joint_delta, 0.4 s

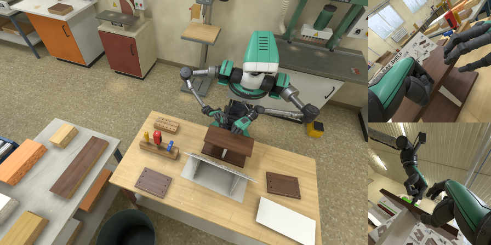R joints 97 74 -117 128 -97 -54 155, 488 -101 190, 77 62 -15, 3 21 98, 46, tips 15 16 124, 24 77 125, 6 77 125, -10 40 66, -22 39 59. L joints 108 41 -87 117 -124 53 -127, 532 -31 189, 26 -20 -95, -76 56 -33, 0, tips 21 -44 80, 17 -50 125, 6 -43 74, -10 -41 66, -22 -39 60. Torso joints 175. Base. Camera 1307 -121 1209, -57 -19 -80, -34 94 3

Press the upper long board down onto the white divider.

R501502501503501501499499t500500500i500500499m500500500r500500500l500500500 L513463507408571495423500t500500500i501504499r500500500l500500501 B500500500
